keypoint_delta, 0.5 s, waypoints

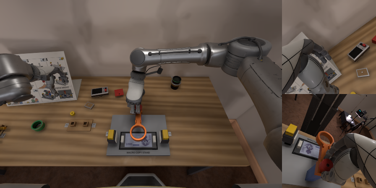R -13 522 330, 2 100 1, -30 1 -96, 27, tips 15 27 134, 26 71 136, 7 70 135, -11 44 68. L -388 466 411, 0 100 0, -1 0 -100, 73, tips 11 -7 134, 25 -96 136, 7 -95 135, -11 -43 71. Base. Head 0 52. Camera 678, 0 79 62, 100 0 0

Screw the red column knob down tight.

R501501501516500460482500534t502526492i498485495m500488496r500501494 L500500500500499495500499504t500500500i500500500m500500500r500500500 B500500500
